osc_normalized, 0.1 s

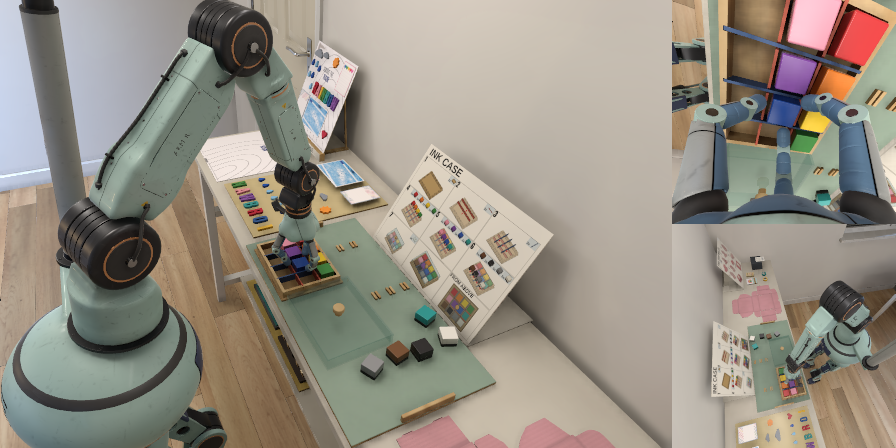R 372 154 48, 5 4 -100, 97 -25 3, 46, tips 0 -31 147, 26 15 146, -28 15 146. Base. Camera 12 -705 836, 38 71 -59, 90 -44 4

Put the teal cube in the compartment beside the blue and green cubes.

[0.004, -0.002, 0.017, 0.000, 0.000, 0.000, 0.34, 0.000, -0.008, 0.000, 0.006, 0.003, 0.000, -0.006, 0.000, 0.001, 0.000, 0.000, 0.000]
